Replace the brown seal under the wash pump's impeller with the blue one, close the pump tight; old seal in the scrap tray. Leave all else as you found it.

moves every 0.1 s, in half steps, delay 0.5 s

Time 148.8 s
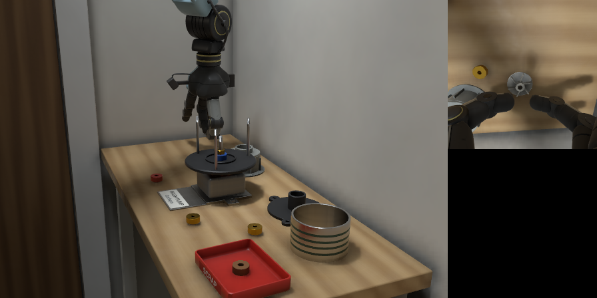C518 R489591548498600504471496596021t500476658i530625657m500521660r470625657e438443479

R500498500
Rt500502500m500498500
Rt500505500m500495500
hold
Rt500504500m500495500
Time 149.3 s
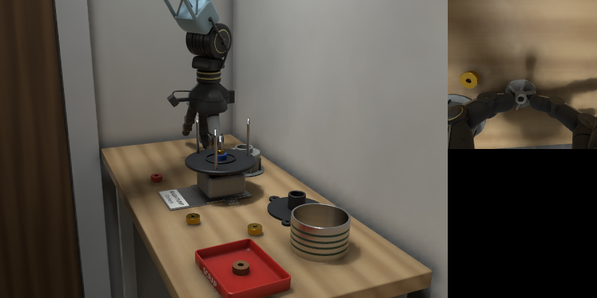C518 R489601548498600504470496595021t500476658i530625657m500521660r470625657e441448482

Rt500504500m500495500
Rm500495500
Rt500499500m500499500
Rt500501498i500498501m500496497r500498502
Rt500502498i500494505m500494496r500493506
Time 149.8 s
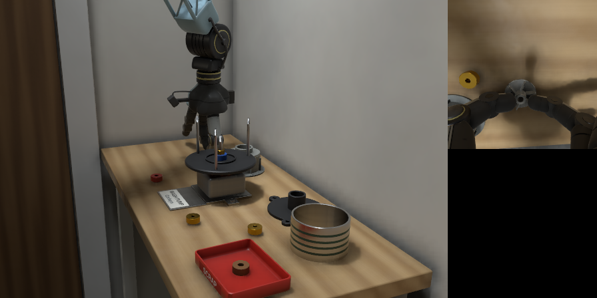C518 R489601548499600504470495595014t500480658i530625657m500517660r470625657e441448482

Ri500493506r500492507
Rt500504498i500492506m500494497r500492507
Ri500492506r500492506
Ri500492506r500492506
R500494498i500492505r500493505
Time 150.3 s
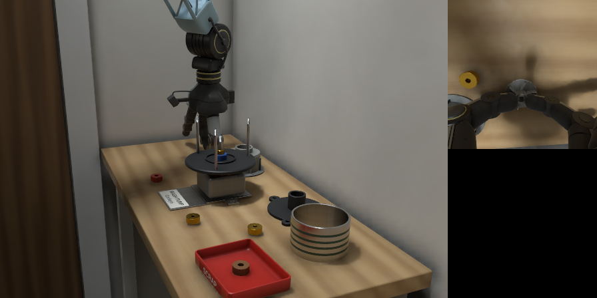C518 R489601548499600504470495595010t500481658i530623658m500514660r470624658e441448482

R502470490i500492505r500493504
R502442476i500492505r500496502
R506428450i500492505r500496502
R510426431i500492504r500494503
R511430419
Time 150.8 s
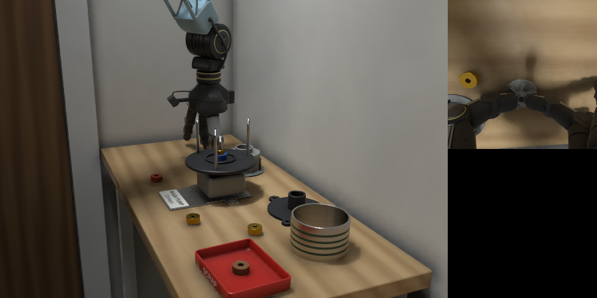C518 R489601548499600504470496595010t500481658i530612667m500514660r470612668e441448482

R512434415i500496502r500494503
R512438413i500496502r500494503
R513442411
R513444409
R513446409i500499500r500497501
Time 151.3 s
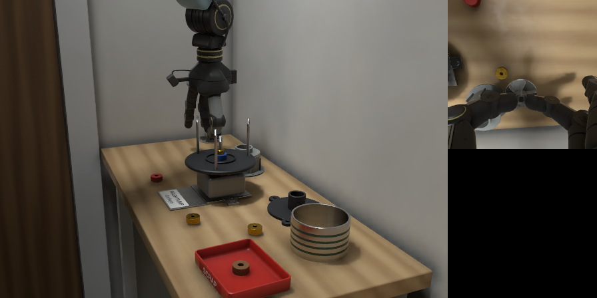C518 R491585536499600505470495595010t500481658i530599674m500514660r470603672e437437471

R513450407
R513458407
R509482418
R509502437
R506508466
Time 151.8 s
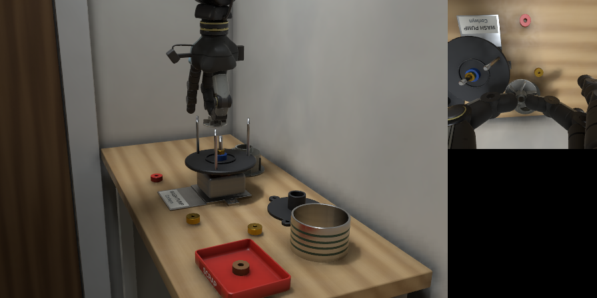C518 R494569512499600505470495595010t500481658i530595677m500514660r470596676e430425453

R502504488
hold
hold
R500512500498500500500
R500524500
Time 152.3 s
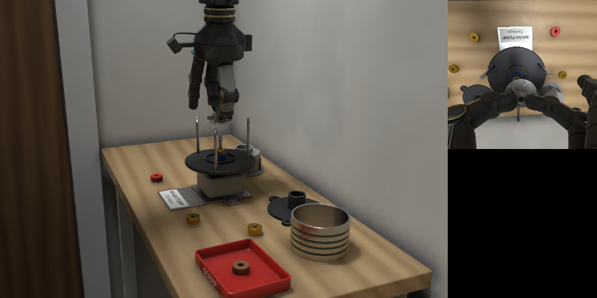C518 R497563491499600505470495595010t500481658i530594676m500514660r470594676e424418440

R500530500
R500526498
R500520498
R500516500
R500520500
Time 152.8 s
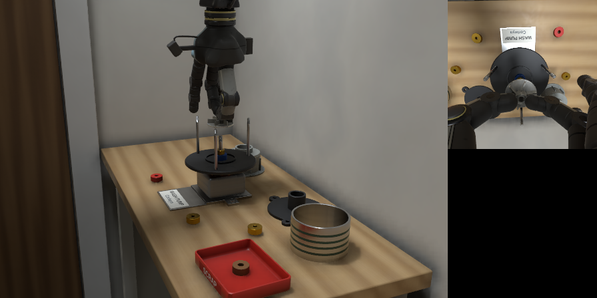C518 R497565491499600504470496595010t500481658i530594676m500514660r470594676e424419440

R500524500
R500528500
R500528500e512510514
R500518500
hold
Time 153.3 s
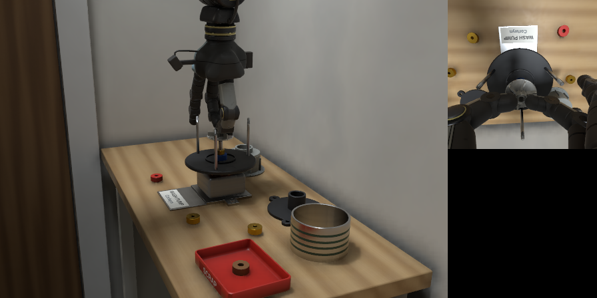C518 R497571491499600504470496595010t500481658i530594676m500514660r470594676e428421442

hold
hold
hold
R500502500t500502499m500497498
Rt500499500m500499500
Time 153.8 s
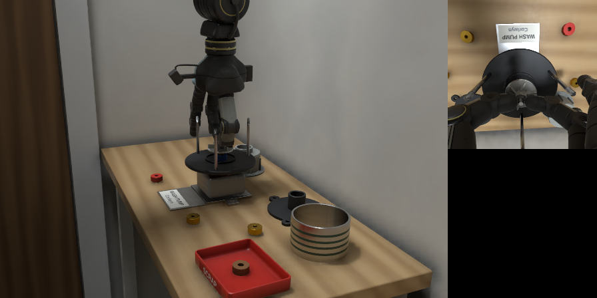C518 R497577491499600504470496595010t500481658i530594676m500514660r470594676e432423445

R500502500m500501500
hold
Rt500498500m500502500
Rt500498500m500502500
Rt500495500i500509496m500506500r500509496
Rt500497500i500517491r500517491
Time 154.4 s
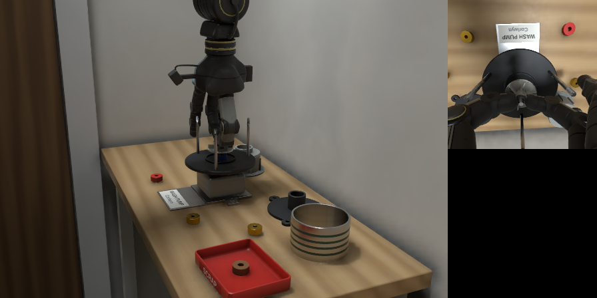C518 R497577491499600504470496595010t500480658i530594676m500514660r470594676e432423445

Rt500499500i500517491r500517491
R500496500i500516489r500516489
R500474500i500514490r500514490
R500448500i500511491r500512491
R498436500i500508494
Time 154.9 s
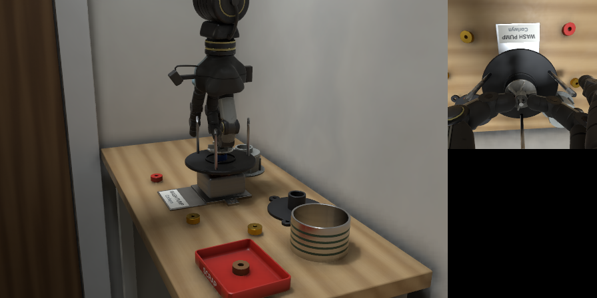C518 R497577491499600504470496595017t500477658i530599675m500518660r470599675e432423445

R500442500r500503497
R502464500i500502498r500502498
hold
hold
hold
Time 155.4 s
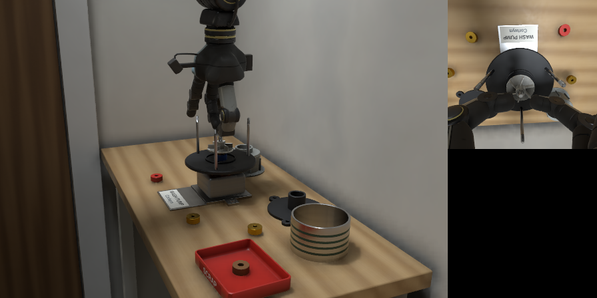C518 R497570491499600504470496595020t500477658i530622660m500521660r470622659e428421443

Rt500499500
Rt500492508m500508507
Rt500473518m500529518
Rt500449520m500547519
Rt500443512m500555511
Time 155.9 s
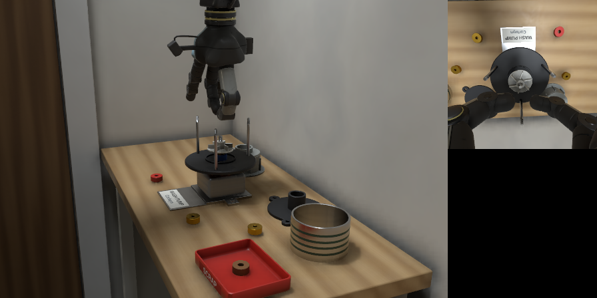C518 R497564491499600504470496595020t500477658i530624657m500521660r470624657e424419440

Rt500457503m500538502
Rt500473496m500525497
hold
Rt500494498
R498494500t500499499m500499499
R489472504t500504500m500495500
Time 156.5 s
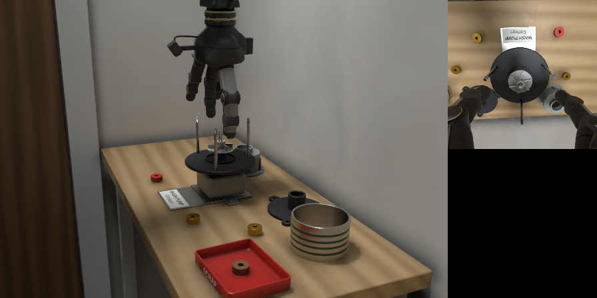C518 R497564491499600504470496595124t500426680i530624657m500574681r470624657e424419441

R474450512t500508500m500491500
R443462525498498500500t500509500m500490500
R417492537496496499500t500510499m500490499
R410522544496494499500t500509499m500490499
R412542540498494500500t500507500m500490500
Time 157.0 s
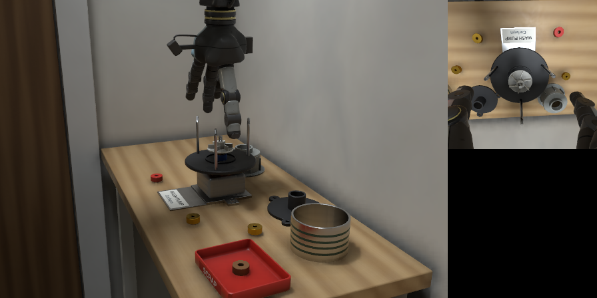C518 R497563491499600504470496595152t500409676i530624657m500588678r470624657e424419440

R419560535500496500500t500506500m500489500
R428574531498496500500t500507500m500489500
R443586525498496500500t500507499m500488500
R456592519498496500500t500508499m500489500
R474588512500496500500t500508499m500488500
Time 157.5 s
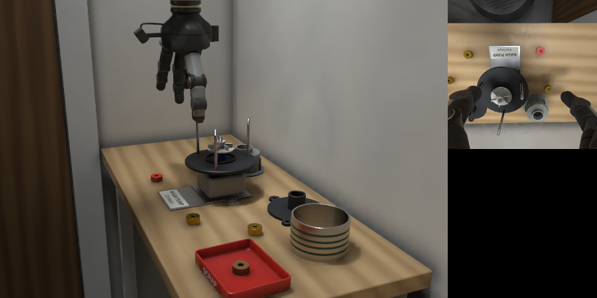C518 R479560499500600502467498594126t500423676i530624657m500572678r470624657e413415440

R487574506500496500500t500508500m500488500
R496542501t500509500m500488500
R498514500t500510500m500488500
Rt500510500m500488500
Rt500510500m500488500
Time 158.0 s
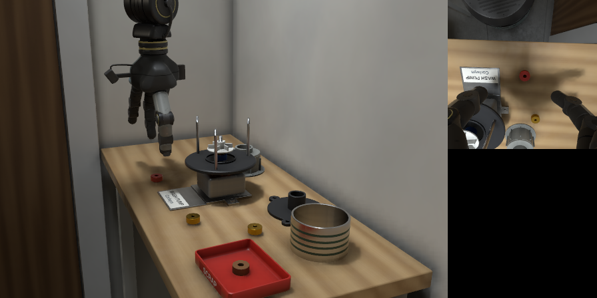C518 R463579506500600500464501593103t500431676i530624657m500557678r470624657e417419451

Rt500509500m500488500
Rt500510500m500495500
Rt500511500m500495500
Rt500512500
Rt500512500
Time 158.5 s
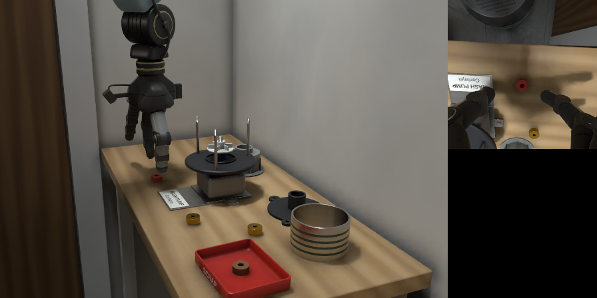C518 R461590507500600499463501593070t500445676i530624657m500538678r470624657e422423458

Rt500512500
Rt500501499i500499501m500496499r500499501
Rt500501500i500501500m500500501r500501500
Rt500502500m500501500
Rt500501500m500499500
